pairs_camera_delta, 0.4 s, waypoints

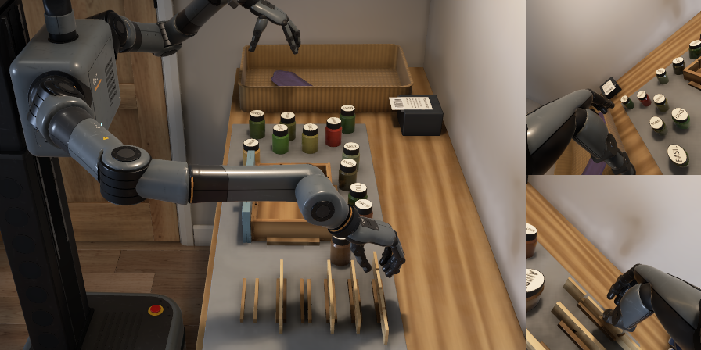R 225 177 1422, 13 82 55, 98 -19 6, 18, tips 17 30 123, 25 64 125, 6 64 124, -14 64 121. L 30 -349 1959, 2 84 55, -100 -1 5, 96, tips 17 13 122, 29 -106 123, 6 -107 125, -18 -107 121. Camera 1034, -2 -84 -55

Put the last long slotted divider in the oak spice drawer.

R: position x=+13 y=+33 z=-13 rotation rx=-0.4 ry=+0.2 rz=+0.0 grip=+1 thumb thumb_x=+0 thumb_y=+0 thumb_z=+0 index index_x=+0 index_y=+1 index_z=+0 middle middle_x=+0 middle_y=+0 middle_z=+0 ring ring_x=+0 ring_y=+0 ring_z=+0 | L: position x=+0 y=+0 z=+0 rotation rx=+0.0 ry=+0.1 rz=+0.1
